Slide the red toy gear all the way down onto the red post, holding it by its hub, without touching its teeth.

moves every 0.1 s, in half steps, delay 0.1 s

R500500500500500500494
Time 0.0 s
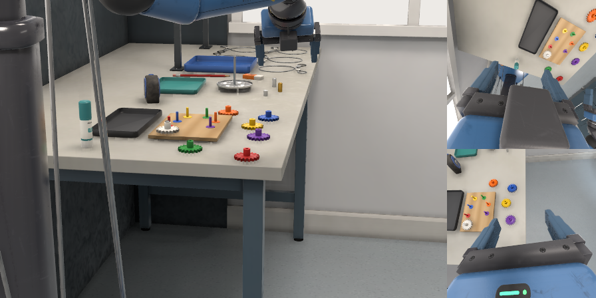C517 R531564618508570571600493496094e463520528 L431535646500600500600500501094e392502581

hold
R499500497
hold
hold
R500500500
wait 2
R500500500500500500460
R500500500500500500460
R500498500500500500460
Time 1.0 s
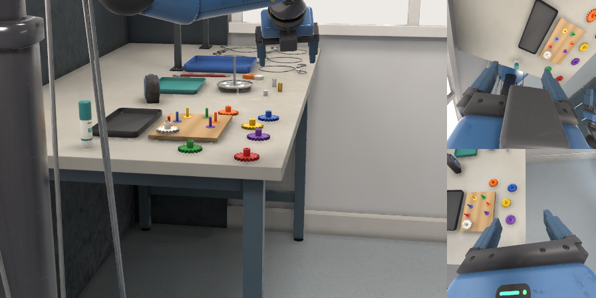C517 R531564618508570571600493496088e463520528 L431535646500600500600500501094e392502581

hold
R500500500500500500460
R500500500500500500464
hold
hold
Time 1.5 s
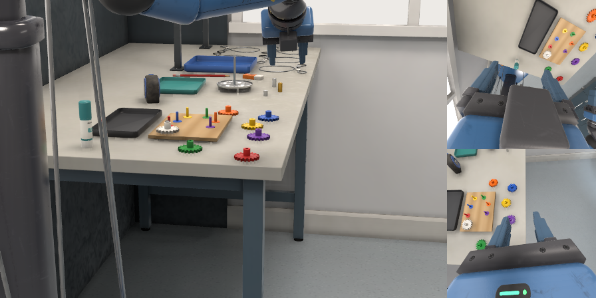C517 R531564618508570571600493496040e463520528 L431535646500600500600500501094e392502581

hold
hold
R495504496502494501500
R491508491503488503500
R485512487503480503500
R482518485505474504505
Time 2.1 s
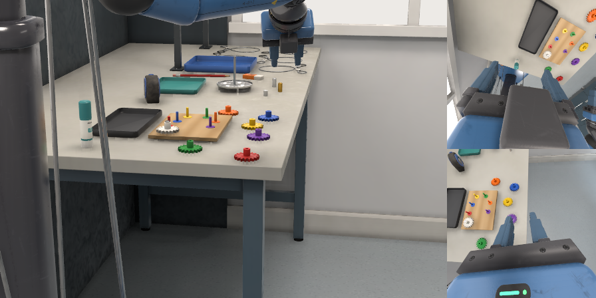C517 R530565617504569572600495500035e463520528 L431535646500600500600500501094e392502581

R477524480506468506500
R472530476508466507507
R469540473508466507500
R463550466506466506500
R456562460505468504500
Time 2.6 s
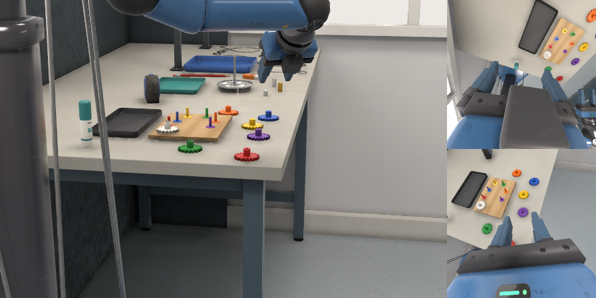C517 R522574610476563574595499532042e467520532 L431535646500600500600500501094e392502581

R454574455505474504500
R458572461503484503500
R466562470500492500503
R476548477
R484536484
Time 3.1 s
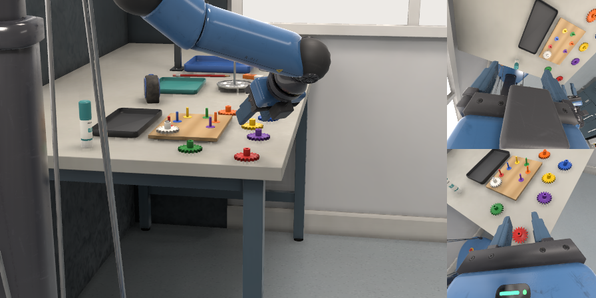C517 R512591601462560571588500548042e468520533 L431535646500600500600500501094e392502581

R491522491
R497512497
R498506499
hold
hold
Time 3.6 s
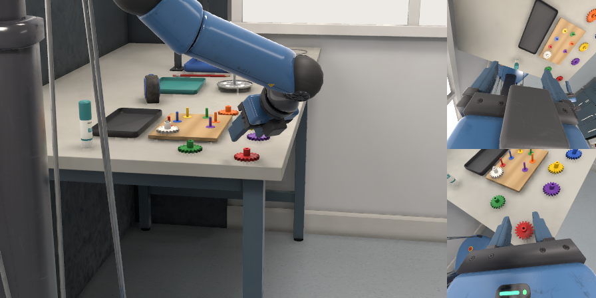C517 R509597599462560570588500548045e468520533 L431535646500600500600500501094e392502581

hold
R501500498
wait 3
R500506500499500502490
R500516500499500502483
R500520500
R500522500
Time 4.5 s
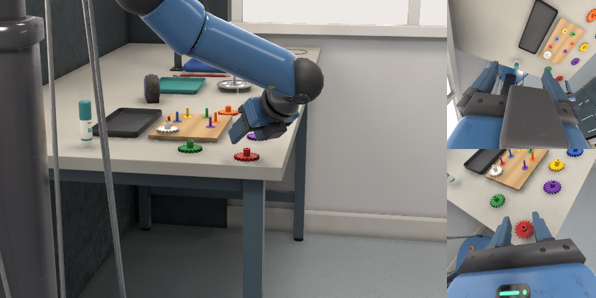C517 R509599599462560570588500548045e470520534 L431535646500600500600500501094e392502581

R500518500
R500512500
R500508500
R500504500
hold
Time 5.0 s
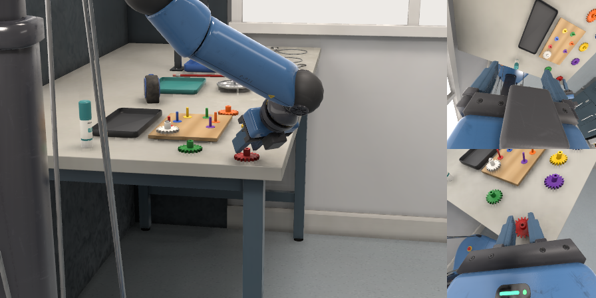C517 R510603599462560570588500548028e472520535 L431535646500600500600500501094e392502581

hold
R500500500502500501472
hold
hold
hold
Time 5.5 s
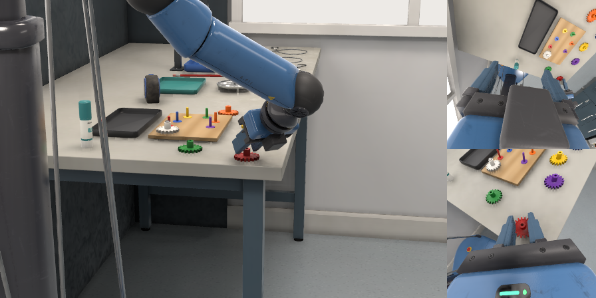C517 R510604599461559571588500548028e473520535 L431535646500600500600500501094e392502581

hold
hold
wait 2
R499490502
R497478509
R491466522
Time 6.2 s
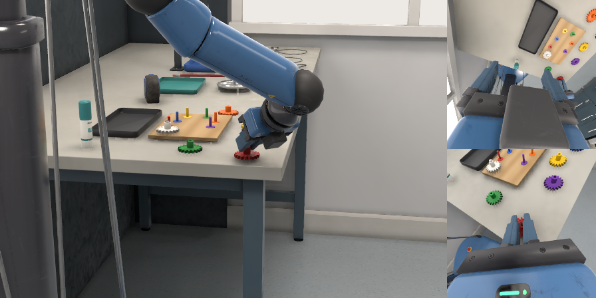C517 R509601600462560570588500548013e471520534 L431535646500600500600500501094e392502581

R484458537
R472456554500502500500
R460460569
R450468574
R447476577502502501500
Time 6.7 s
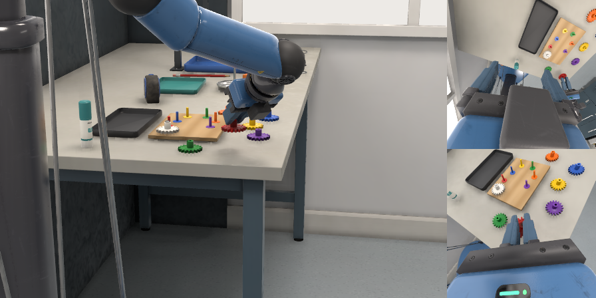C517 R500591616462560570588500547013e467520530 L431535646500600500600500501094e392502581

R441486575
R437494568502502501500
R437502555
R442506542502502501500
R451510528
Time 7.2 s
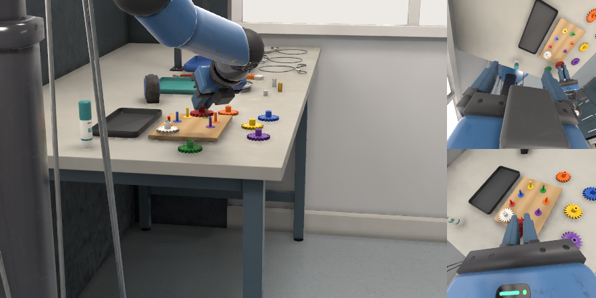C517 R484590633463560571589500546013e469520529 L431535646500600500600500501094e392502581

R461510516
R474508508
R484506503
R492504499
R496502499
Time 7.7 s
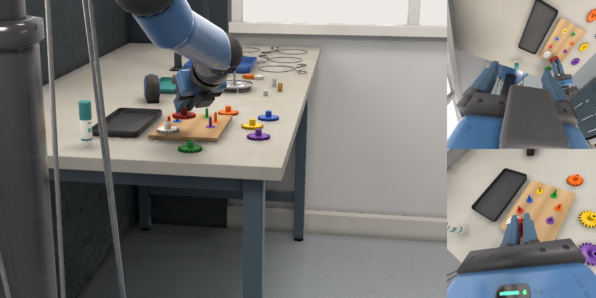C517 R477592635463559572589500545013e470520529 L431535646500600500600500501094e392502581

R498500499
hold
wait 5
R495500509
R487500519
R480500529
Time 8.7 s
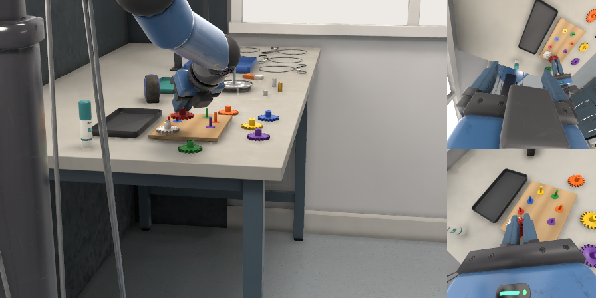C517 R476592638463559572589500545013e470520530 L431535646500600500600500501094e392502581

R477500539
R476500540
R477502537
R482504530
R487504521
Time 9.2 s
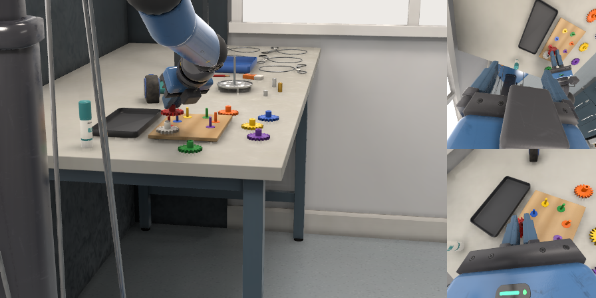C517 R470593648463560572589500545013e473520537 L431535647500600500600500501094e392502581

R492504512
R496506505500502500500
R499506502
R500504500500504500500
R500504500500508500500
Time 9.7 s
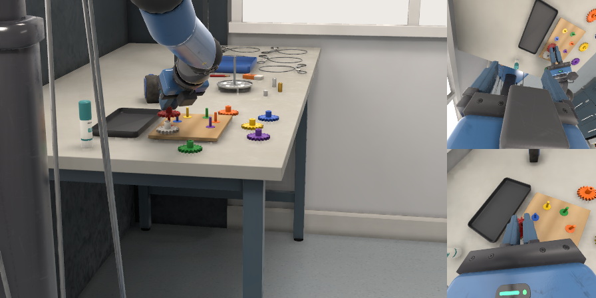C517 R469594650465559572590500544013e473520539 L431535646500600500600500501094e392502581

R500504500500510500500
R500502500500512500500
R500502500500514500500
R500504500500512500500
R500506500500510500500
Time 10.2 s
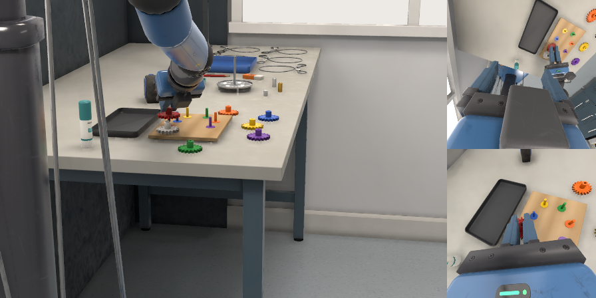C517 R469595650473560576594500533013e473520537 L431535646500600500600500501094e392502581

hold
hold
hold
hold
R500504500
R500510500
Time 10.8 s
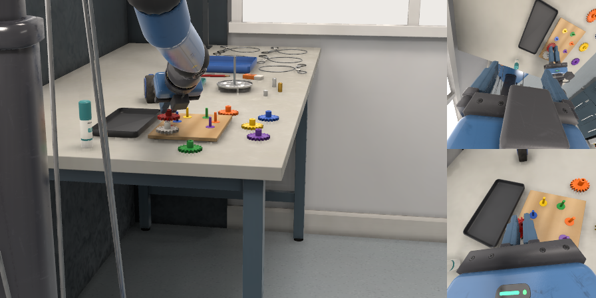C517 R469596650475560576595500531013e473520537 L431535646500600500600500501094e392502581

R500512500500502500500
R501512498
R501510498
R500510500
R500508500
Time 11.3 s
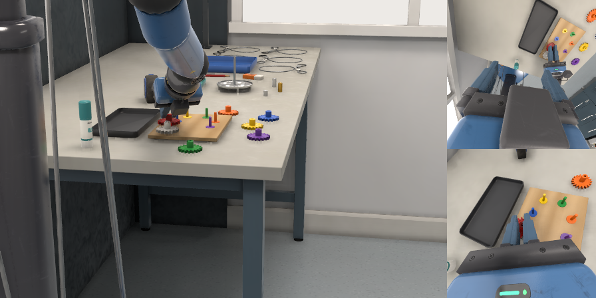C517 R469599650476559577595500530013e473520539 L431535646500600500600500501094e392502581

R500506500
hold
hold
R500500500500500500515
hold
hold
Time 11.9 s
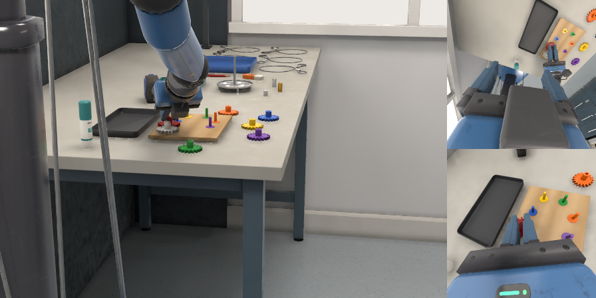C517 R469600650476559577595500530013e473520540 L431535646500600500600500501094e392502581

hold
hold
hold
R500498500
R501484498
R501468496500500500520
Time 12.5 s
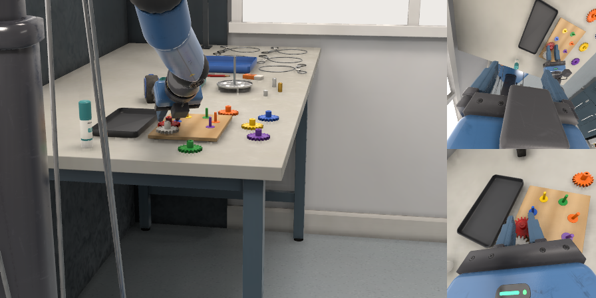C517 R469600650476559577595500530028e473520539 L431535646500600500600500501094e392502581

R503450491
R506434483500500500540
R509428473500500500540
R508430469500500500540
R508444471500500500540
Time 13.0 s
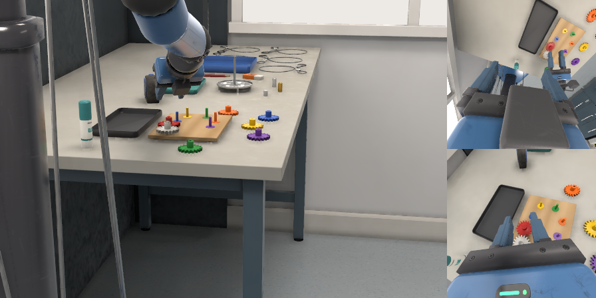C517 R470584645476560576595500530052e470520525 L431535646500600500600500501094e392502581

R508460477500500500535
R505476485
R503486492
R501494496
hold
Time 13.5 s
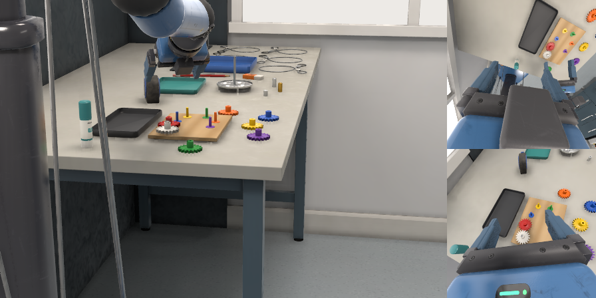C517 R472575640476560576595500530094e469519520 L431535646500600500600500501094e392502581

hold
hold
hold
hold
hold
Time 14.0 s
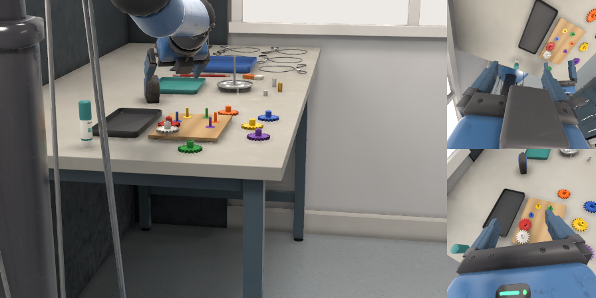C517 R472575640476560576595500530094e469519520 L431535646500600500600500501094e392502581

hold
hold
hold
hold
hold
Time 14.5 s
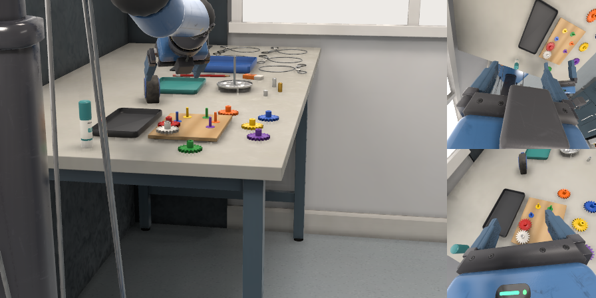C517 R472575640476560576595500530094e469519520 L431535646500600500600500501094e392502581

done
